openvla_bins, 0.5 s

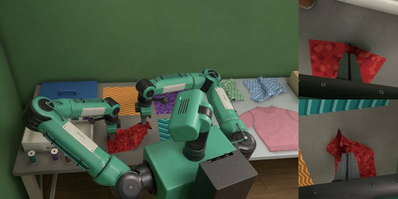R -27 108 1427, -5 75 65, 15 65 -74, 2. L -189 191 1465, -5 75 65, -15 -65 74, 2. Base. Camera 1136, 5 -75 -66

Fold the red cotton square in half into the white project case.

132 127 126 128 128 128 1 121 103 105 128 128 128 12 128 128 128
